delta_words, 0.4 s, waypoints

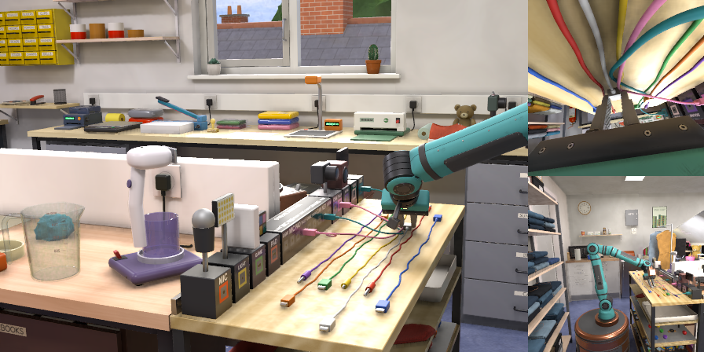R 355 450 1643, 21 70 68, -95 0 30, 19. Base. Camera 471, 0 19 98, 100 3 0

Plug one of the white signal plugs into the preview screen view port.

R right 2 up 26 away 8 ccw 6 close 19 B500500500
